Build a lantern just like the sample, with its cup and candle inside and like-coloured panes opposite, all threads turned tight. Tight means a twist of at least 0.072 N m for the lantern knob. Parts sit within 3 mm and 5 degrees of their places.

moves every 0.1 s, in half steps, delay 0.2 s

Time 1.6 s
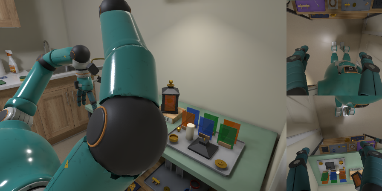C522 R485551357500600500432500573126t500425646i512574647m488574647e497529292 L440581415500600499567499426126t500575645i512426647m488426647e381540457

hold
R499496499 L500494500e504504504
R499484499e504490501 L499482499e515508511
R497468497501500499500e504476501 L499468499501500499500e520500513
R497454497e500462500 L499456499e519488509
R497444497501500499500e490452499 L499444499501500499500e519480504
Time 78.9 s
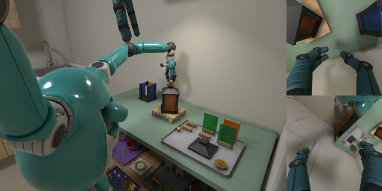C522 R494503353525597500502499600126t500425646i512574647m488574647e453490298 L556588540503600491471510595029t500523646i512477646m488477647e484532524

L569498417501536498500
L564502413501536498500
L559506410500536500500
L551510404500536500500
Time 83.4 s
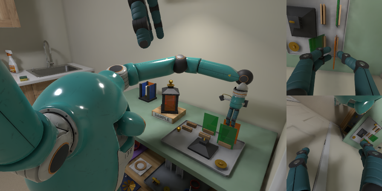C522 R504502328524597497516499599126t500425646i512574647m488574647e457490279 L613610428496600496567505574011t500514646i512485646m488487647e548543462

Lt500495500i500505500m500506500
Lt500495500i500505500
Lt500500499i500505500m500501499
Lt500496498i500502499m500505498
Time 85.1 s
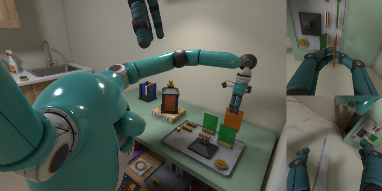C522 R504502328524597497516499599126t500425646i512574647m488574647e457490279 L613592428496600496567505574000t500508645i512493646m488494647e546536460

L494492524
L488486552
L484480580
L482478597
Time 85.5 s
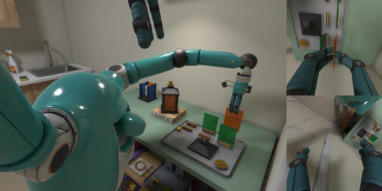C522 R505503328524597497516499599126t500425646i512574647m488574647e457490279 L612591431496600496567505574000t500508645i512493646m488494647e545534465

L478476604500502500500
L475476605
L473476604
L472478603
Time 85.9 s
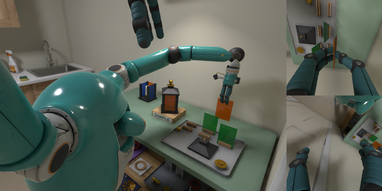C522 R504502328524597497516499599126t500425646i512574647m488574647e457490279 L608587452497600496568505573000t500508645i512493646m488494647e537532479

L467478603
L464478601499502502500
L460480599
L457482600
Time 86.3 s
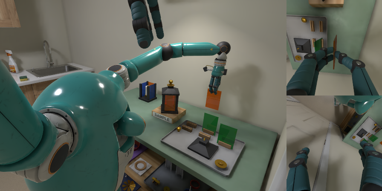C522 R505503328524597497516499599126t500425646i512574647m488574647e457490279 L601582475497600496568505573000t500508645i512493646m488494647e528531490

L456482599e455492537
L452482597e454490534
L447482594
L443482592499502502500
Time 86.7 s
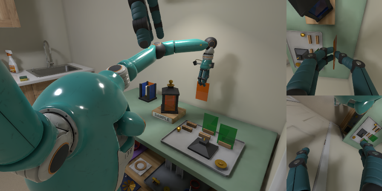C522 R504502328524597497516499599126t500425646i512574647m488574647e457490279 L591578497496600495569506572000t500508645i512493646m488494647e518529498

L442484591
L439488587
L434488585
L428488582502502501500
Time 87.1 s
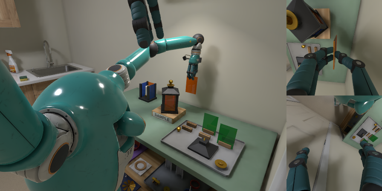C522 R504502328524597497516499599126t500425646i512574647m488574647e457490279 L579574517496600495569507572000t500508645i512493646m488494647e508530505

L423490579
L422494574
L417496569
L413496564500502500500
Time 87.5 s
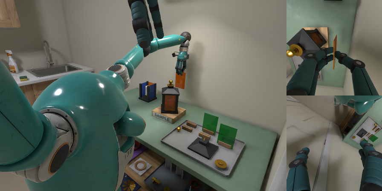C522 R504502328524597497516499599126t500425646i512574647m488574647e457490279 L563572535496600496570506571000t500508645i512493646m488494647e496530511

L409498560
L404500555
L403502550499500502500e433510511
L401504544e433514509
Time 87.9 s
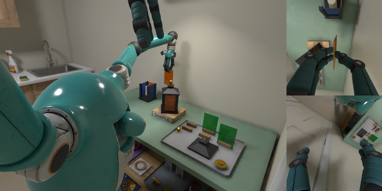C522 R504502328524597497516499599126t500425646i512574647m488574647e457490279 L543572549496600496571506571000t500508645i512493646m488494647e481531514

L398506541e429508505
L398508538499502502500e429494496
L408506532e439482492
L422504526e450480487
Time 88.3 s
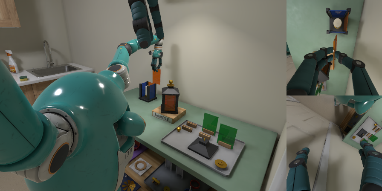C522 R505503328524597497516499599126t500425646i512574647m488574647e457490279 L521573558495600495571507570000t500508645i512493646m488494647e466532515

L444502520e465486488
L461502513
L480500507
hold
